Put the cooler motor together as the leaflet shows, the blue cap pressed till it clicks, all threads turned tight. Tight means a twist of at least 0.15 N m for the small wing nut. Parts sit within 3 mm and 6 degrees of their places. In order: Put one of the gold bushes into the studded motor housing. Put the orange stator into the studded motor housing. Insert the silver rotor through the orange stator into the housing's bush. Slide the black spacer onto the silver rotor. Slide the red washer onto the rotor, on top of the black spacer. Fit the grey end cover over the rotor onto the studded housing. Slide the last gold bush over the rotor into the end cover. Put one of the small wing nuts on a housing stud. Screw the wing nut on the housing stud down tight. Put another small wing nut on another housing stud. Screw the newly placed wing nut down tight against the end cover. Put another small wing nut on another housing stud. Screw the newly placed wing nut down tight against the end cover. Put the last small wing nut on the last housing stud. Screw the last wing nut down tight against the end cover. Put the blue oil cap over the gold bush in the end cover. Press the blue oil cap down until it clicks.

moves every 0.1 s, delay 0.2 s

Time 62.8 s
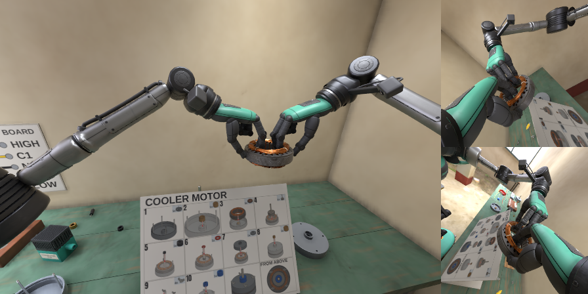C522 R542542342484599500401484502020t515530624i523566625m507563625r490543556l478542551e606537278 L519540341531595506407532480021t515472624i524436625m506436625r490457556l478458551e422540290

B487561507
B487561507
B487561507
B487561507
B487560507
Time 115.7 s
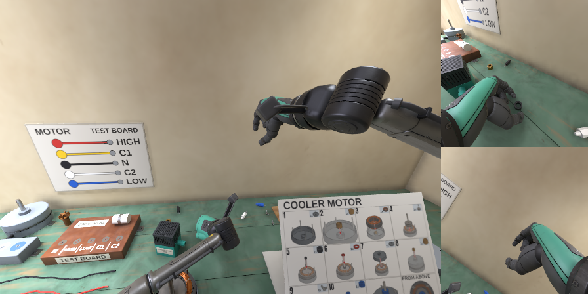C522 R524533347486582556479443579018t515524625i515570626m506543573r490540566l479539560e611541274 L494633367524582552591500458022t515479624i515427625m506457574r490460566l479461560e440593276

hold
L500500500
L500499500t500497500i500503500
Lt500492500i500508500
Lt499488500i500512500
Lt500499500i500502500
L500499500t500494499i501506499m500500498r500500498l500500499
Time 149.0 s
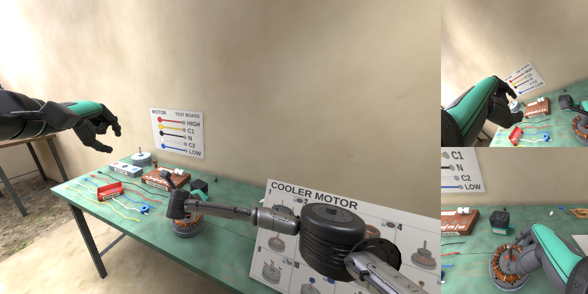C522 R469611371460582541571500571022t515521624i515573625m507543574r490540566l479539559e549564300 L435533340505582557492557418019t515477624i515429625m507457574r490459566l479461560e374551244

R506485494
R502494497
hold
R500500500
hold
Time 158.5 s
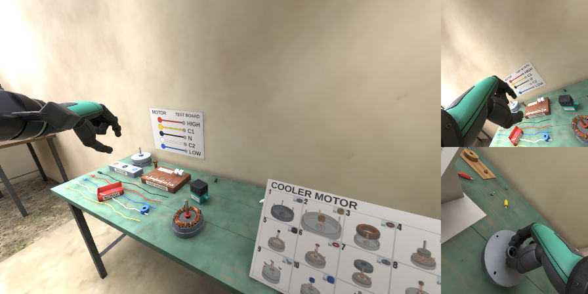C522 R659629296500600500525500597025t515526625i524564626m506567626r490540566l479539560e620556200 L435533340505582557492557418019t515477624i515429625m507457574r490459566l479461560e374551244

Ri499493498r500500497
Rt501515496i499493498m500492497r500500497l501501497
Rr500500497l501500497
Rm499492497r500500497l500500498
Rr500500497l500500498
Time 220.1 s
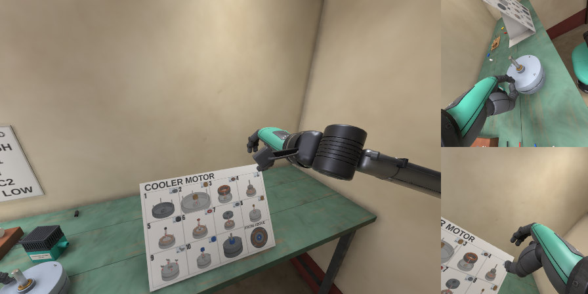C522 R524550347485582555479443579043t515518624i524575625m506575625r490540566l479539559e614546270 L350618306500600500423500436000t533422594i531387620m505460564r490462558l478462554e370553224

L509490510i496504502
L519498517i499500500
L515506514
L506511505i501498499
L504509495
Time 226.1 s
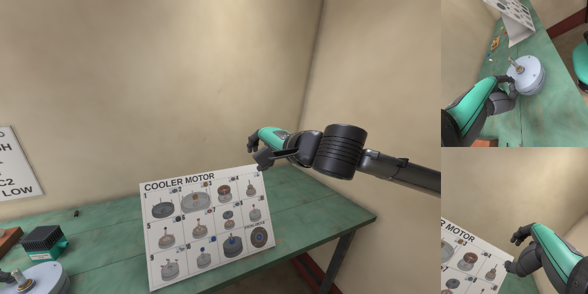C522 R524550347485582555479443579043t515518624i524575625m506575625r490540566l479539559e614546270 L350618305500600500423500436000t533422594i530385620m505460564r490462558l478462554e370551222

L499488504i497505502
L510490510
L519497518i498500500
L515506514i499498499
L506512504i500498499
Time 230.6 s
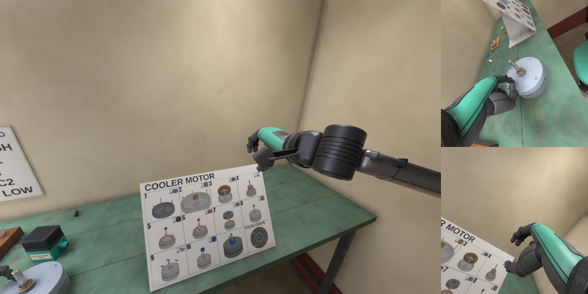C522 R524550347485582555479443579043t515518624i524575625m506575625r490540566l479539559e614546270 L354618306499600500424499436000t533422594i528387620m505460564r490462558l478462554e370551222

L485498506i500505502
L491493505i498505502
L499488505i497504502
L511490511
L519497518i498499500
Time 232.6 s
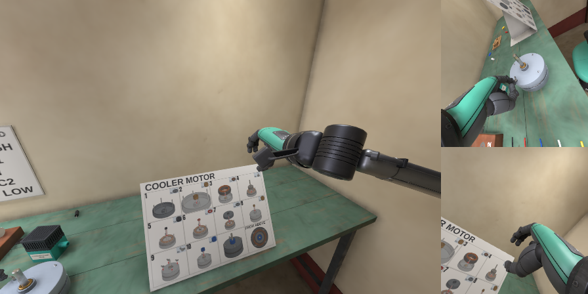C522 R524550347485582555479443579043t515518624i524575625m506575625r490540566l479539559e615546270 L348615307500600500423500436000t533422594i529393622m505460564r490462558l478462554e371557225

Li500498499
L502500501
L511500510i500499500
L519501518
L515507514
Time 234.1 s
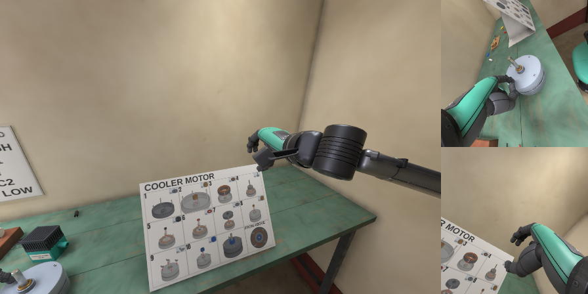C522 R524550347485582555479443579043t515518624i524575625m506575625r490540566l479539559e614546270 L351619306500600500423500436000t533422594i530386620m505460564r490462558l478462554e370552222

L498488505i497505502
L510490511
L519497517i498499500
L515506513i499498499
L506512504i500497499
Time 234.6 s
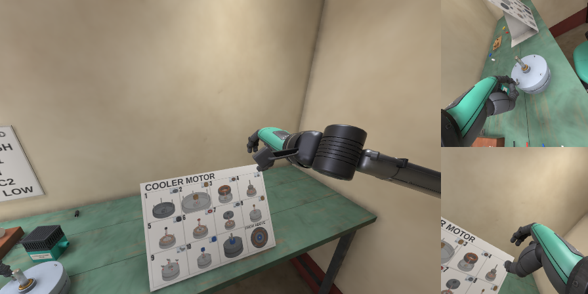C522 R524550347485582555479443579043t515518624i524575625m506575625r490540566l479539559e614546270 L351615310500600500423500436000t533422594i529393622m505460564r490462558l478462554e371558226

L503509497
L505503493
L504499490
L503498489
L502493493
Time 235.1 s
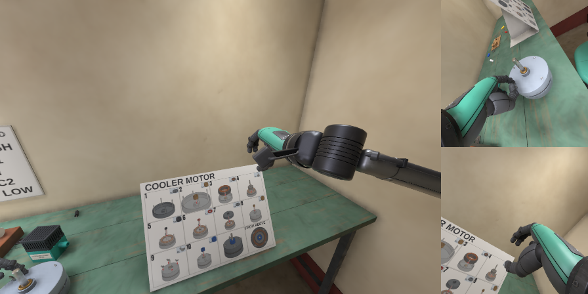C522 R524550347485582555479443579043t515518624i524575625m506575625r490540566l479539559e615546270 L355619311500600500423500436000t533422594i528389621m505460564r490462558l478462554e371558225

L500488497i501502501
L499490499i501503501
Li500501500
hold
hold
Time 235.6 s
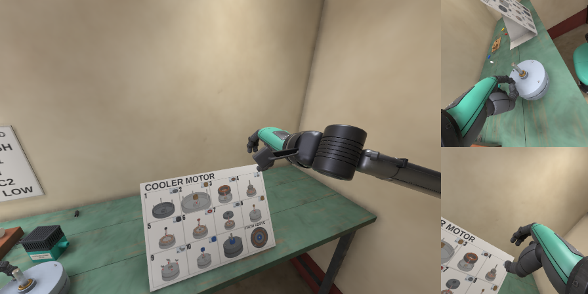C522 R524550347485582555479443579043t515518624i524575625m506575625r490540566l479539559e614546270 L355615308499600500423500436000t533422594i529391622m505460564r490462558l478462554e370551222

L500495500
L500490500
L500482500
L500475500
L501471500
L501472500
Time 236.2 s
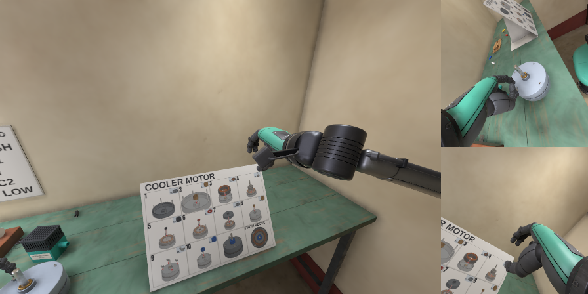C522 R524550347485582555479443579043t515518624i524575625m506575625r490540566l479539559e614546270 L355611308500600500423500436000t533422594i529391621m505460564r490462558l478462554e370549222

L500479500
L500487500
L500494500
hold
hold
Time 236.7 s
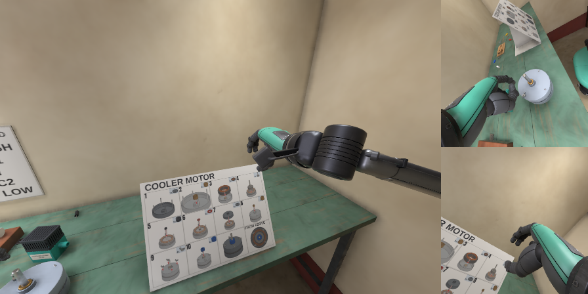C522 R524550347485582555479443579043t515518624i524575625m506575625r490540566l479539559e614546270 L355599308499600500423500436000t533422594i529391621m505460564r490462558l478462554e370543221

hold
Lt500501503i499500501
Lt499515516i496500501m501499502r500500501
Lt494540529i491502502m501499505r500500502l500500501
Lt489568528i490504502m501498507r500499505l501500503
Lt486572513i492504501m501499506
Lt488548501i495503501m500498505r500499504l501499504
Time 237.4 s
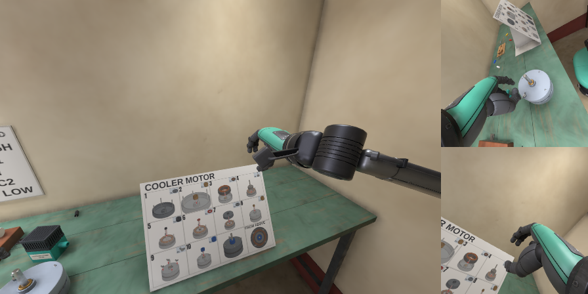C522 R524550347485582555479443579043t515518624i524575625m506575625r490540566l479539559e614546270 L355598308500600500423500436000t532438611i524390622m506459566r490462559l478462555e370543221

Lt492526495m500498504
Li499500500l500499501
Lr500499501l500499501
L500500502500498500500t500492501i500505502r500499501
L502499505500494500500t500485502i500510502
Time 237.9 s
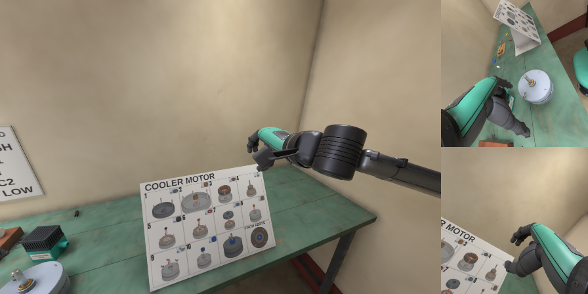C522 R524550347485582555479443579043t515518624i524575625m506575625r490540566l479539559e614546270 L355598308500600500423500436071t515511623i515394624m506457574r490461565l479461559e370543221

L504499512499487500500t500485501i500515501
L506499519498480501500t500489500i500512500
L507499525498474502500t500491499i500510499
L507498528498471502500t500489500i500511500
L508498529498470502500t500487500i500513500
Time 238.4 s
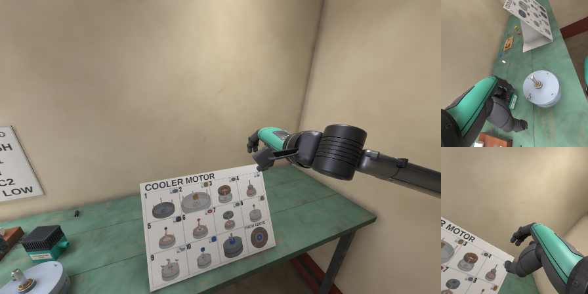C522 R524550347485582555479443579043t515518624i524575625m506575625r490540566l479539559e614546270 L357598313500600498436498423047t515495625i516410625m506456575r490460566l479461560e370543221

L508499529498470502500t500489500i500512500e501527511
L508498530499469502500t500491500i500512500e503529516
L508497530499469502500t500492500i500511500e505530522
L508499530498469502500t500491500i499504500e508528528
L508498530498469502500t500496500i500505500
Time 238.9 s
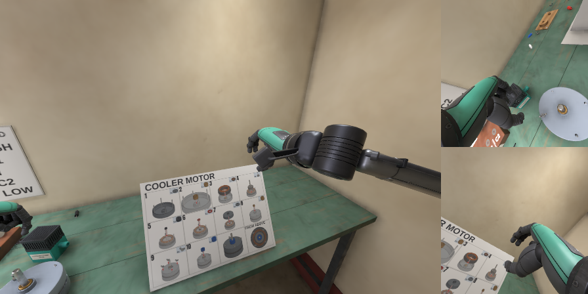C522 R524550347485582555479443579043t515518624i524575625m506575625r490540566l479539559e614546270 L361598328500600493487493401022t515479625i516428625m506456575r490460566l479461560e371554225

L508497530498469503500i500501500
L508499529497470503500t500496499i500507499m500500499l500500499
L508498528498470502500t500498500i500501500
L508498527498471502500t500495499i500504499
L506498522498477502500t500500501i500499500
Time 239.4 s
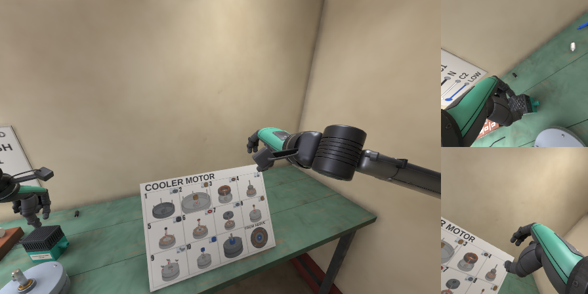C522 R524550347485582555479443579043t515518624i524575625m506575625r490540566l479539559e614546270 L365597343502599489542489410011t515472624i515436625m506456574r490460566l479461560e377566244

L505499515498484502500t500501500m500500501
L503500507499491501500l500500501
L501500502500496501500
hold
L500499500
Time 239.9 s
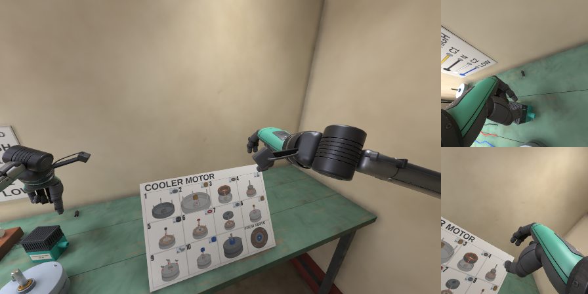C522 R524550347485582555479443579043t515518624i524575625m506575625r490540566l479539559e614546270 L369596353505599488572488432009t515470624i515437625m506456574r490460566l478461559e386568259

hold
B501498503
B503492514
B507483528
B512474542
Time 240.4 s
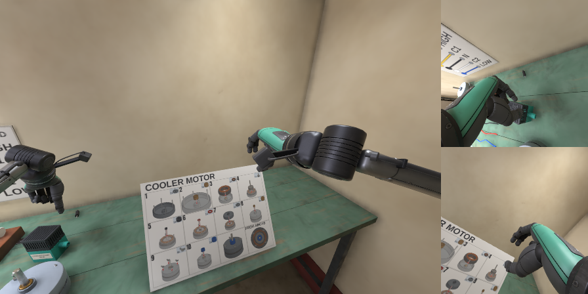C522 R524550347485582555479443579043t515518624i524575625m506575625r490540566l479539559e615546269 L369596354504599488573489433009t515470624i515437625m506456575r490460566l478461560e386568260

B515467554
L503500502499500500500 B518462563
B520459570
B521458573
B521458573
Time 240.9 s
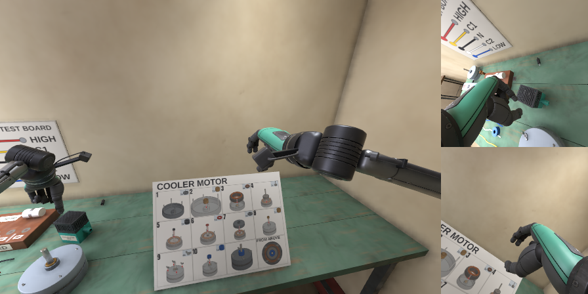C522 R524550347485582555479443579043t515518624i524575625m506575625r490540566l479539559e613546266 L368596354505599488573488433009t515470624i515437625m506456575r490460566l478461560e385568262

B520460569
B518463563
B515468553
B511475541
B507484528
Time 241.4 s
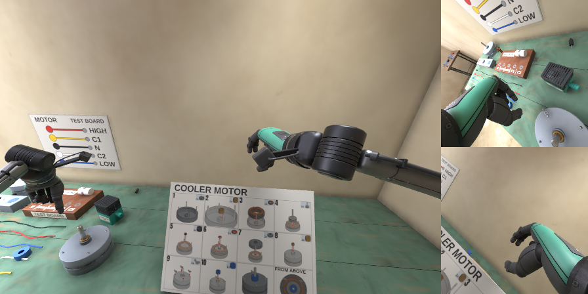C522 R524550347485582555479443579043t515518624i524575625m506575625r490540566l479539559e613546266 L368596353505599488573488433009t515470624i515437625m506456575r490460566l478461560e385568261

L498500499 B503493513
hold
hold
hold
hold
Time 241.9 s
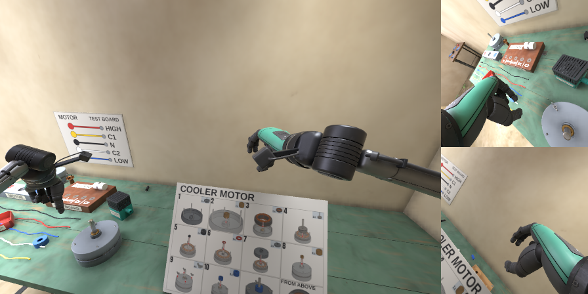C522 R524550347485582555479443579043t515518624i524575625m506575625r490540566l479539559e615546270 L369596354505599488573488433009t515470624i515437625m506456575r490460566l478461560e386568260

hold
hold
hold
hold
L504500501500496500500
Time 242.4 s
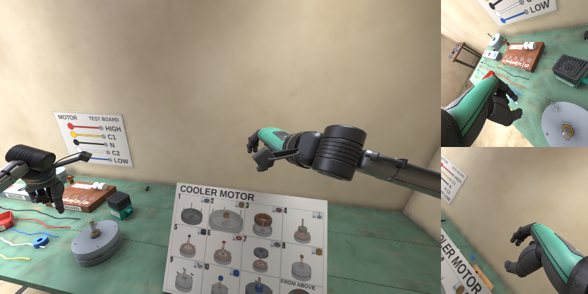C522 R524550347485582555479443579043t515518624i524575625m506575625r490540566l479539559e614546270 L369596354505599488573488433009t515470624i515437625m506456575r490460566l478461560e386568260

L510501503499490501500
L518502506499482501500
L525503509499476501500
L528503510498473502500
L527503509497473502500
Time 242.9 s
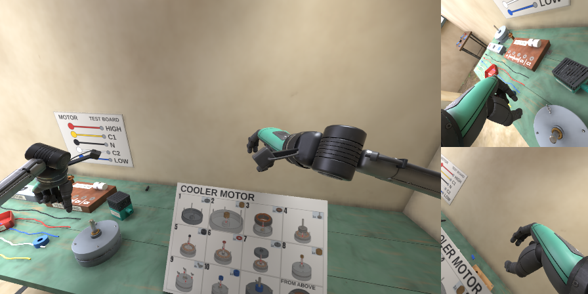C522 R524550347485582555479443579043t515518624i524575625m506575625r490540566l479539559e614546270 L374597355507599488585488448009t515470624i515437625m506456575r490460566l478461560e389569264

L520502506498480501500
L513501504499487501500
L506501502
L502500500500498500500
hold
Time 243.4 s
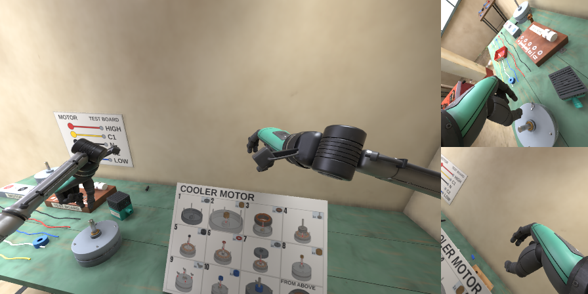C522 R524550347485582555479443579043t515518624i524575625m506575625r490540566l479539559e614546270 L385599359509599488598489483009t515470624i515437625m506456575r490460566l478461560e402568276

hold
L500504500
L500510500
L500517500
L500521500
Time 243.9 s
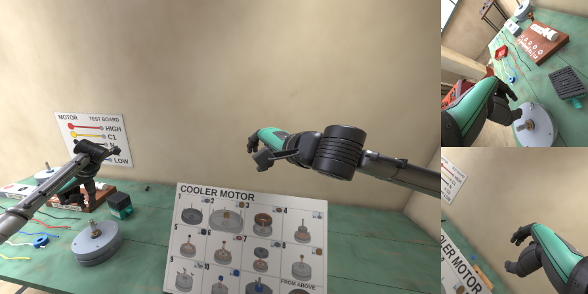C522 R524550347485582555479443579043t515518624i524575625m506575625r490540566l479539559e614546270 L385600359509599488598489484009t515470624i515437625m506456575r490460566l478461560e402568277

L500518500
L500512499
L500506499
hold
hold
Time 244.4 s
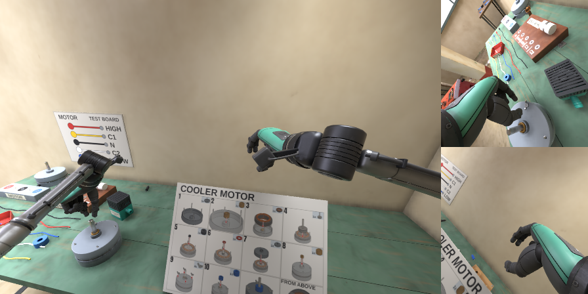C522 R524550347485582555479443579043t515518624i524575625m506575625r490540566l479539559e614546270 L385609359509599488598489484009t515470624i515437625m506456575r490460566l478461560e403571276

hold
L500503501500498500500
L499507502499495500500
L499512502499492501500
L499515502499490501500
L500515501500493501500
L500512500500496501500
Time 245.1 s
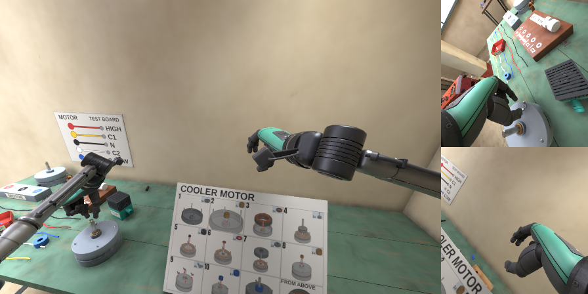C522 R524550347485582555479443579043t515518624i524575625m506575625r490540566l479539559e614546270 L385612360510599487599489490009t515470624i515437625m506456575r490460566l478461560e406571278

L500509499
L501505500
hold
hold
hold
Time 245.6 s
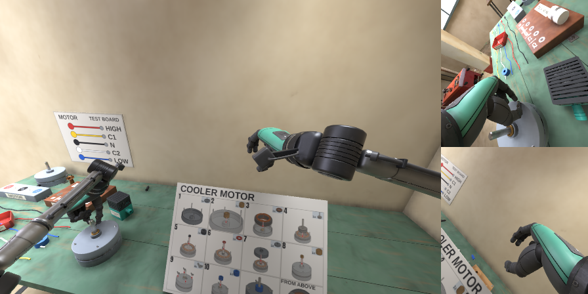C522 R524550347485582555479443579043t515518624i524575625m506575625r490540566l479539559e614546270 L385618360510599488599490498009t515470624i515437625m506456575r490460566l478461560e409572279

Lt500495500i500503500
hold
Lt500495500i500504500
Lt500499500i499500500
Lt500494498i501506498m500500499r500500499l501500499
Lt501487496i502513496m500500497r500500497l501500497
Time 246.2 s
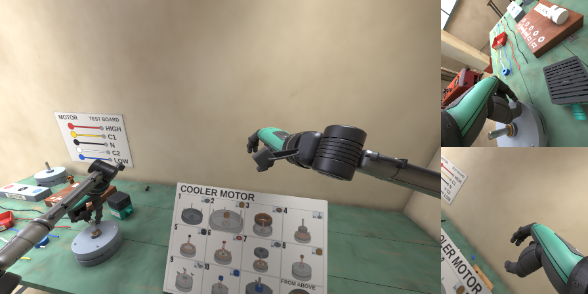C522 R524550347485582555479443579043t515518624i524575625m506575625r490540566l479539559e614546270 L385618360510599488599490498002t515465624i516440625m506456575r490460566l478461560e409572279

Lt502482494i503517494
Lt501488496i502513495m500500497r500500497l501500497
L500500500i501509496m500500497r500500497l501500498
Lt502493497i501506498m500500497r500500497l500500498
Lt502494498i501504499m500500497r500500497l500500498
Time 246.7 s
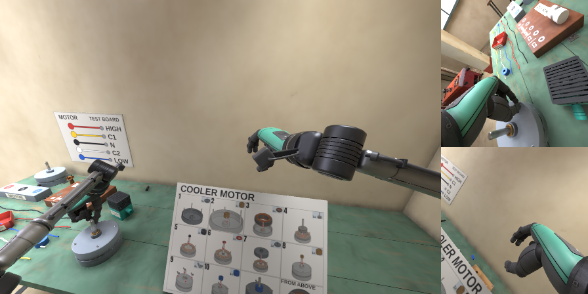C522 R524550347485582555479443579043t515518624i524575625m506575625r490540566l479539559e614546270 L385618360510599488599490498000t515458623i517447623m506456571r491460562l479461556e409572279

Lt502496499i500503500m500500497r500500497l500500498
Lt502497499i500502499m500500497l500499498
L500500500500503499500t502498500i500501500m500500497r499499498l500499498
L500500500501509499500t502500501i500498501r499498500l500499499
L500500500502519498500m500500501
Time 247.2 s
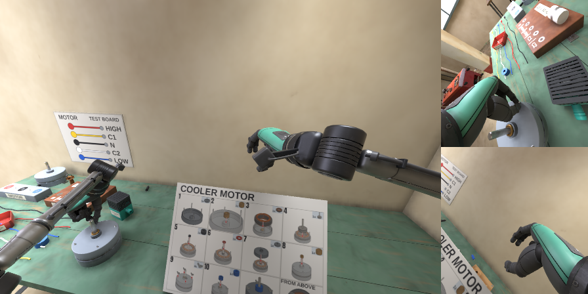C522 R524550347485582555479443579043t515518624i524575625m506575625r490540566l479539559e614546270 L385618360510599488599490497000t515459623i517447624m507456566r491460558l479460553e409572279

L500501500503530496500r500499502l500500502e473509475
L500501500504538494500i500501500m500500503r500500502
L500501500504542494500t499501500m500500503r500500503l501501503
L500501500504543494500t498502500i500501500m500500503r500500503
L500501500504543494500m500500503l501501502
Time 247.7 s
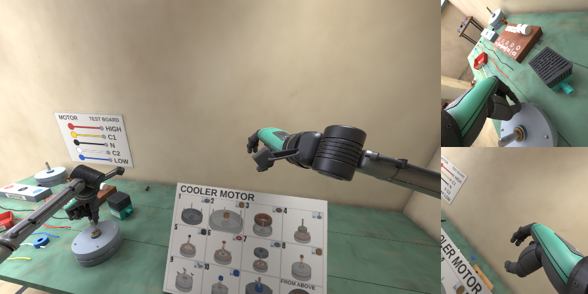C522 R524550347485582555479443579043t515518624i524575625m506575625r490540566l479539559e614546270 L385618360510599488585485450000t517459624i516444625m507456568r490459560l478459554e398576270

L500501499504544494500r500501502l500500502
L499501499504544494500m500500502
L499501499505544493500t498502501r500500502
L499501499505544493500i500501500l500500501
L498501500504542494500m500500501r500500501
